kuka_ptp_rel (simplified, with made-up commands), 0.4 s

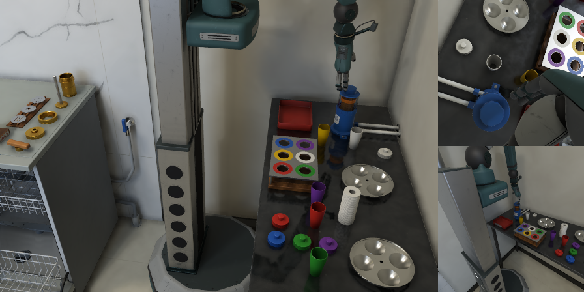R joints -17 44 122 7 129, 475 144 1096, 31 58 -75, -23 -72 -65, 96, tips 15 -10 124, 21 104 125, 4 105 125. Torso joints 964. Camera 242 -1271 1766, -13 80 -58, 99 16 0

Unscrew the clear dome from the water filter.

PTP_REL {A1 -1.20, A2 8.11, A3 -6.73, A4 2.66, A5 24.89}
GRIP(88.0)
SET_thumb({thumb_x 0.0, thumb_y 0.8, thumb_z 0.3})
SET_index({index_x -0.1, index_y -0.3, index_z 0.2})
SET_middle({middle_x 0.0, middle_y -3.3, middle_z 0.0})
